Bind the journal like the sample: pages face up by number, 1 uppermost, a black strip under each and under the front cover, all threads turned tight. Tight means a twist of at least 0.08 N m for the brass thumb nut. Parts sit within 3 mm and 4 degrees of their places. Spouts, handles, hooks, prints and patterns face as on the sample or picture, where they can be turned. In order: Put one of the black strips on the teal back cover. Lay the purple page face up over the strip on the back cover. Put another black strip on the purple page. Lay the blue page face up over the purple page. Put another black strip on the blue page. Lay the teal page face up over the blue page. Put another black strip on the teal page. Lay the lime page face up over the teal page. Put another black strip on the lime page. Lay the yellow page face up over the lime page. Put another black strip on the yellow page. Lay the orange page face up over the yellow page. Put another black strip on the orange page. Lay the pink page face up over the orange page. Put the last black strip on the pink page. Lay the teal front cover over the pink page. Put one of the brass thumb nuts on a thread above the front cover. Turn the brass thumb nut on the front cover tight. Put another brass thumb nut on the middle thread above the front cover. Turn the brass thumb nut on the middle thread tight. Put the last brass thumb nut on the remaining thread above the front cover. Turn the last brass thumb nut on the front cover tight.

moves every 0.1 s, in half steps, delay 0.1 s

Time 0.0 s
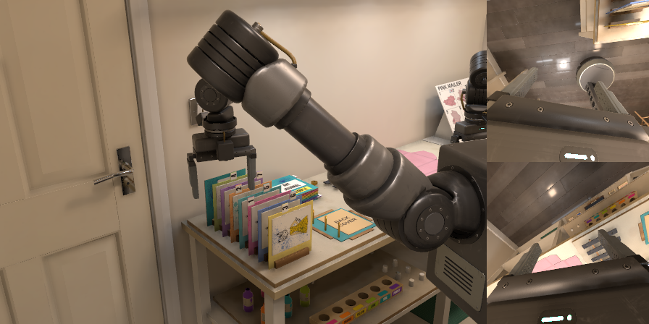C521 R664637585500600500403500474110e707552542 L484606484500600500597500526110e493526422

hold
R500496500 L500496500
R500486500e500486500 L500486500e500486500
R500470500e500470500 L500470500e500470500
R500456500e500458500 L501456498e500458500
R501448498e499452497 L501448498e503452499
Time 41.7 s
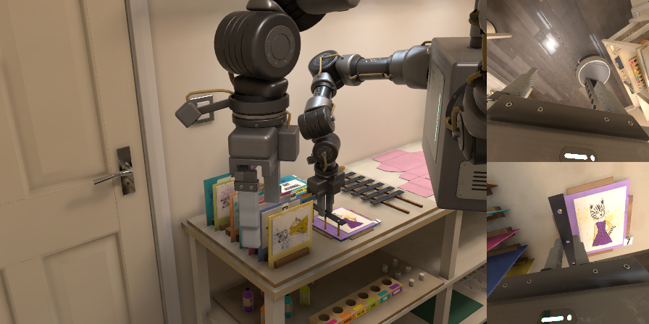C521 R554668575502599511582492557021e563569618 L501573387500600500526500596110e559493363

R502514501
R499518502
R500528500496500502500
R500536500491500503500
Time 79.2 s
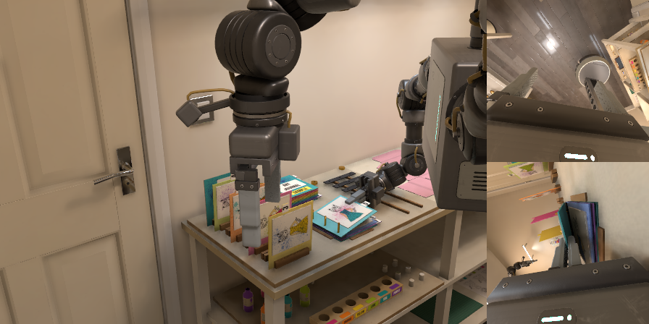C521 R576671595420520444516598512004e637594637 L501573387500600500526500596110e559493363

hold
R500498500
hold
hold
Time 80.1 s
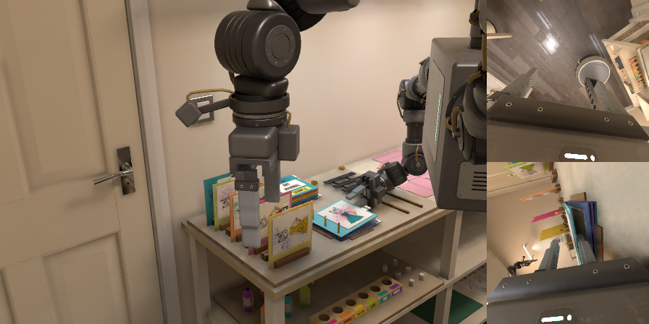C521 R577671596420520444516598511035e638594637 L501573387500600500526500596110e559493363

R537500527
R540498527
R538490526498502499500
R535482526498504496500
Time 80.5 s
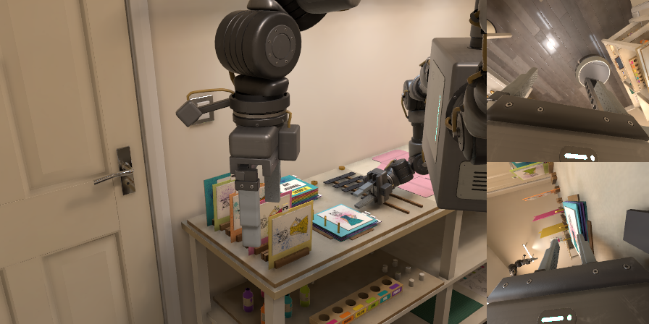C521 R585671601420520444517598511035e641594636 L501573387500600500526500596110e559493363

R528478526498508492500
R522478524498512484496
R516484523496518478500
R513492523495524472500
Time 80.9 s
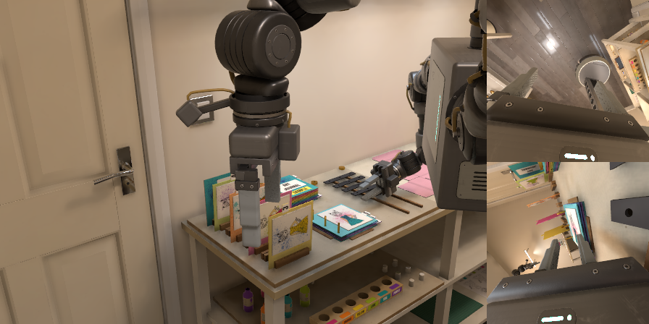C521 R590667607418526449525596509031e645587638 L501573387500600500526500596110e559493363

R512498522496526471500
R512500522496526471500
R512500522494526469500
R512500522494528469500
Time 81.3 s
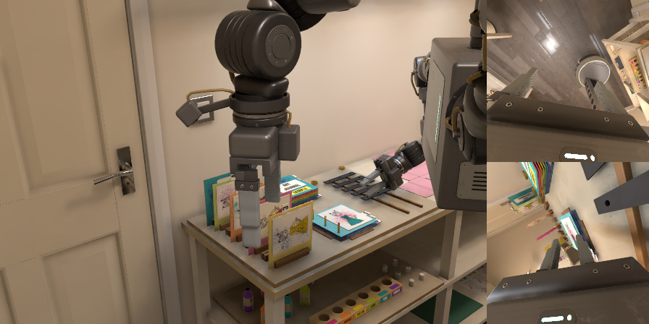C521 R593666611417541463545589499031e649576640 L501573387500600500526500596110e559493363

R512500522495528468500
R513502521494526469500
R514500522494526469500
R514500522494526469500
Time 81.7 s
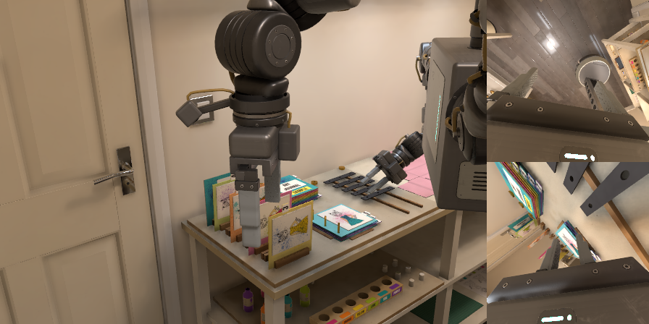C521 R595667616422558477562577484031e653565641 L501573387500600500526500596110e559493363

R516498523495526468500
R516500523497526469500
R514500522496526471500
R515502520494528469500
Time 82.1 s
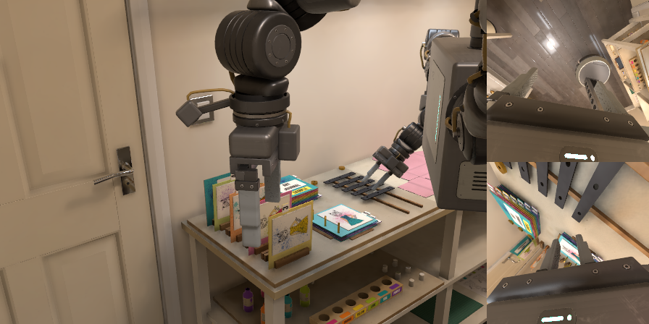C521 R598667620433574489573561469031e656556640 L501573387500600500526500596110e559493363

R515504520494528469500
R517506521495526468500
R517510521495526468500
R518514519494526469500
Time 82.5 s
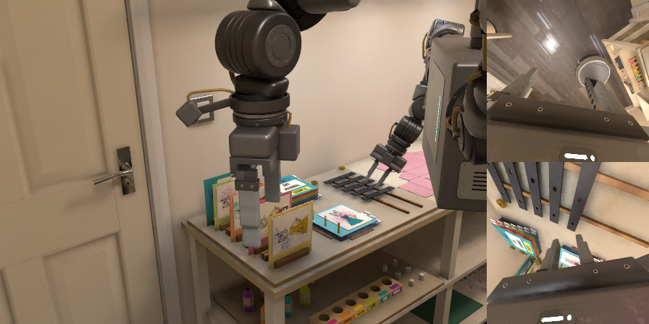C521 R602668625450586497577543453031e658550639 L501573387500600500526500596110e559493363

R518516519494526469500
R518516519494526469500
R518516519495526468500
R519518518495528468500
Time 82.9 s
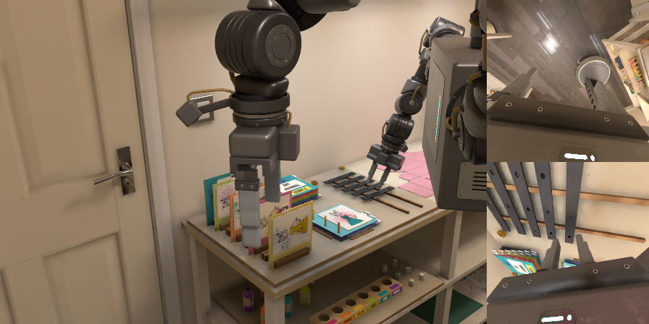C521 R605671629469595501573525437031e657549639 L501573387500600500526500596110e559493363

R519516515494526469500
R518514517494526469500
R517512514495524472500
R514510512497520476500
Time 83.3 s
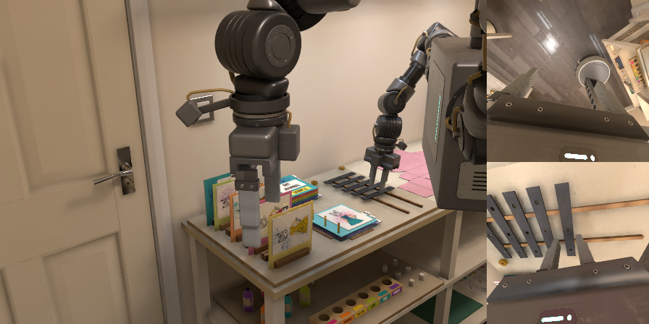C521 R609674632490599501563507423031e653554641 L501573387500600500526500596110e559493363

R510506507498512484500
R505504503498506492500
hold
hold
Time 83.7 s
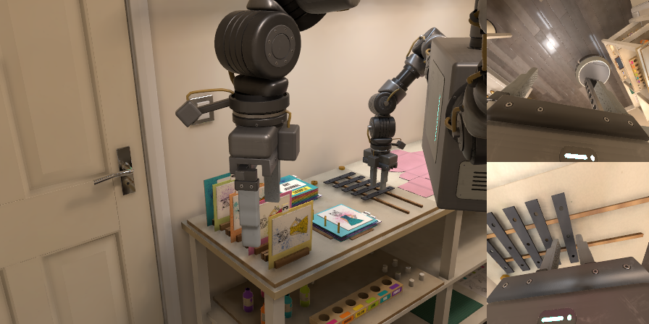C521 R611675634500600500557500418031e651558642 L501573387500600500526500596110e559493363

hold
R501506498
R501512498
R502520501
R502524501
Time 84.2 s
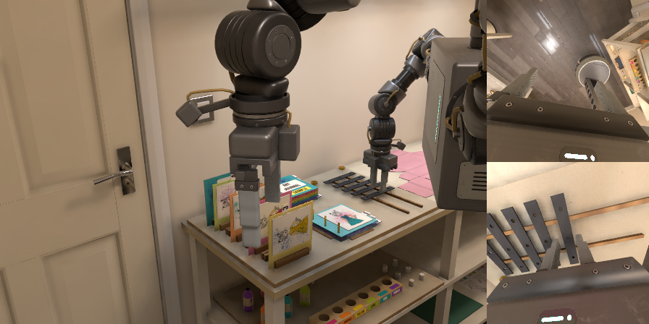C521 R611676633500600500557500418031e650559642 L501573387500600500526500596110e559493363

R502522501
R500514500
hold
hold
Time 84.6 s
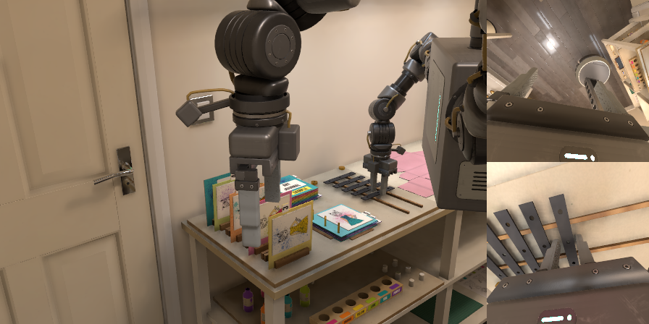C521 R611680634500600500557500418031e649562642 L501573387500600500526500596110e559493363

R500500500500500500469
hold
hold
hold
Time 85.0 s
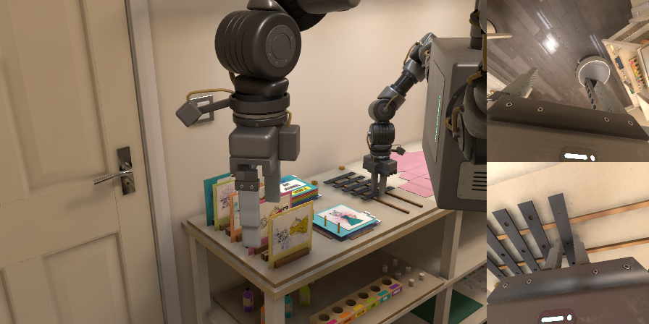C521 R611681634500600500557500418021e649562642 L501573387500600500526500596110e559493363

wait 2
R500492500
R501482498
R494468491501494498500
R483460482501486498500
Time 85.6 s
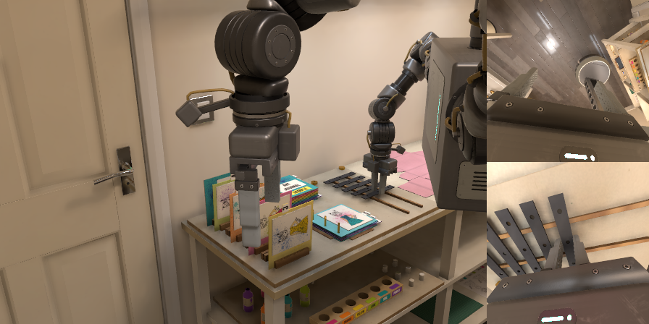C521 R611679634500600500557500418021e649561642 L501573387500600500526500596110e559493363

R470462470501474498500
R461472457501466498500
R454476450502462497500
R453478449502460497500
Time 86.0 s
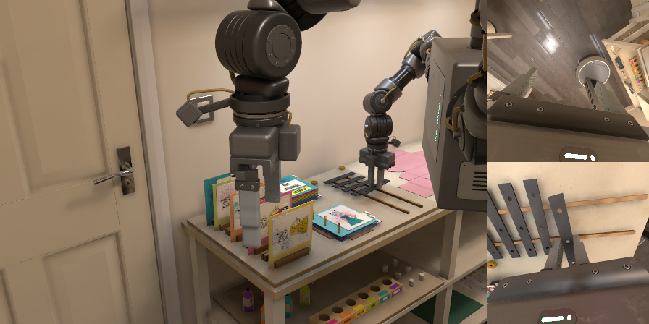C521 R606672628501600501570500429021e648561642 L501573387500600500526500596110e559493363

R451478450502458497500
R454482450502458497500
R453484449502460497500
R453490449502460497500
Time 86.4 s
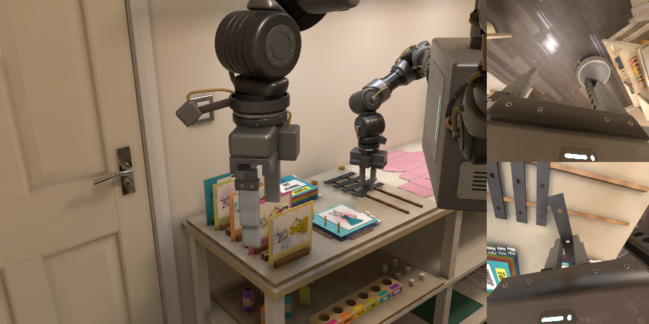C521 R596667617502600503588499452021e640569643 L501573387500600500526500596110e559493363

R453496449501460498500e426542496
R453500449501460498500e415530494
R451502450502460497500e406522492
R453502449502460497500e404522486
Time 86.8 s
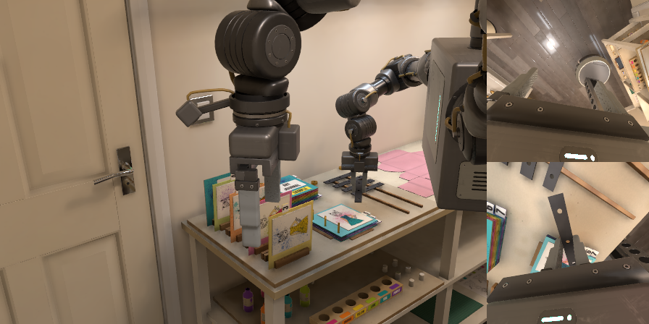C521 R586666607503600505598498479021e625578642 L501573387500600500526500596110e559493363

R453502449502458497500e401516482
R454502450502460497500e401504479
R453502449502458497500e397498474
R453502449502460497500e399494471
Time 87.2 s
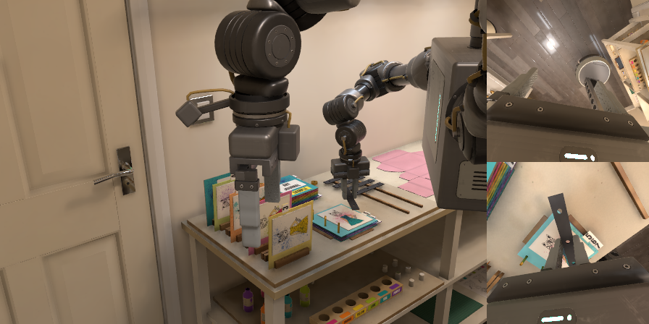C521 R576667596503600507600496508021e605581639 L501573387500600500526500596110e559493363

R453502449501460498500e400488462
R453502449501460498500e403478461
R454502450501460498500e406476454
R458502455502464497500e415476455
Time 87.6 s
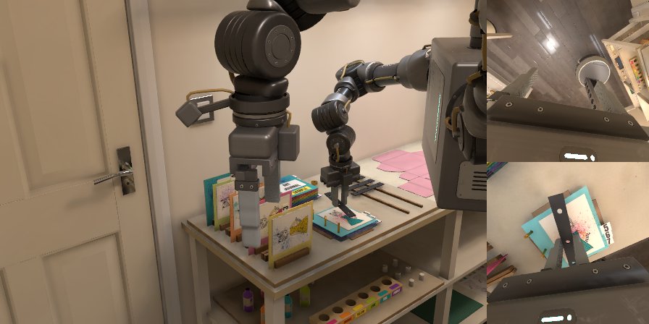C521 R566667586502600510593494536021e584578632 L501573387500600500526500596110e559493363

R467502463501472498500e435478461
R476500474499480497500e457482474
R487500487498488499500e477486484
Re487490491
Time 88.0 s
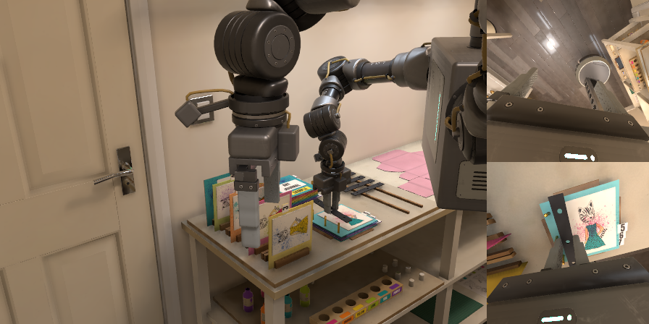C521 R559667578502599511583492555021e570574624 L501573387500600500526500596110e559493363

hold
R500500500500500500500
hold
hold
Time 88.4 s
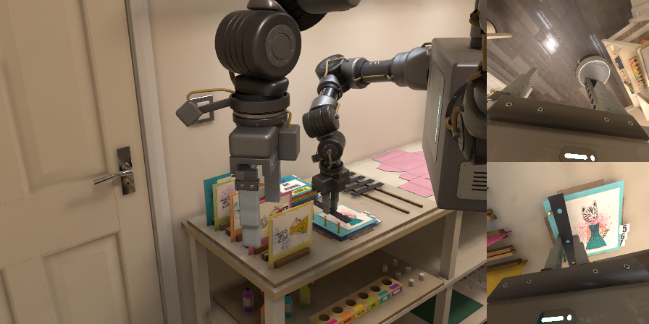C521 R559667578502599511582492557021e569573623 L501573387500600500526500596110e559493363

R494500494e490494493
R488500489e480486487
R483498486e473482479
R480498487e476486482
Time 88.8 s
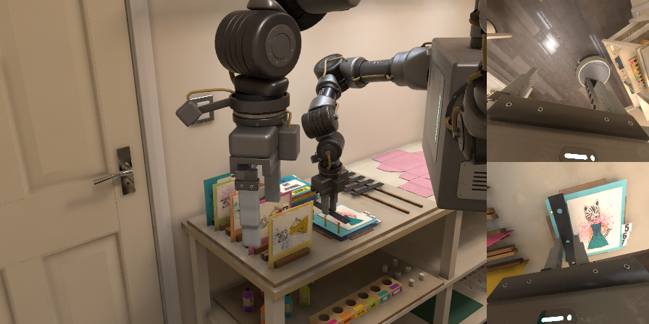C521 R557668576502599511582492557021e567572621 L501573387500600500526500596110e559493363

R487500491e485492487
R495504497
R500508500
R500510500
